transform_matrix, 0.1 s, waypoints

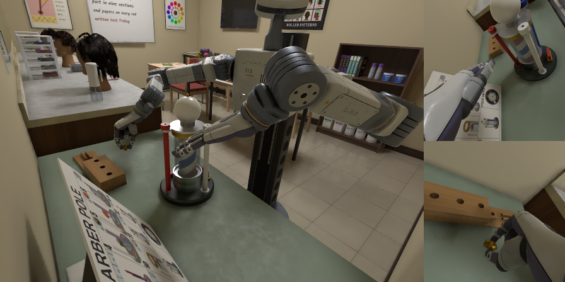R 569 -296 62, 12 8 -99, 85 -52 7, 5, tips 15 34 124, 16 63 125, 7 44 64, -10 41 57, -22 41 52. L 619 219 222, 0 1 -100, -24 97 0, 29, tips 56 -104 74, 27 -144 97, 4 -153 102, -18 -145 98, -40 -123 85. Base. Camera 932 446 470, -69 -58 -44, -66 75 5
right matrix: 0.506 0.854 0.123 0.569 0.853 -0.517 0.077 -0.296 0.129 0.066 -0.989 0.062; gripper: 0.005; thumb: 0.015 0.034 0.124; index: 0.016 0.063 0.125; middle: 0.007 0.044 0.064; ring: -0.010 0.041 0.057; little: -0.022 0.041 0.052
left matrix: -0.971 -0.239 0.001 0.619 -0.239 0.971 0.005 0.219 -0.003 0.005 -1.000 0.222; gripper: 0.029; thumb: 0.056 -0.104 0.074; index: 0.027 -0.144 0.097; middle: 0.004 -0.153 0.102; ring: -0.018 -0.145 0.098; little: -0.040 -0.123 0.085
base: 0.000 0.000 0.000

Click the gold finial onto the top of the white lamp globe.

right matrix: 0.335 0.920 0.206 0.565 0.942 -0.318 -0.112 -0.261 -0.037 0.231 -0.972 0.122; gripper: 0.000; thumb: 0.016 0.047 0.119; index: 0.017 0.051 0.121; middle: 0.007 0.045 0.062; ring: -0.011 0.042 0.056; little: -0.022 0.042 0.051
left matrix: -0.971 -0.240 0.002 0.619 -0.240 0.971 -0.011 0.220 0.001 -0.011 -1.000 0.221; gripper: 0.031; index: 0.026 -0.144 0.097; middle: 0.005 -0.153 0.102
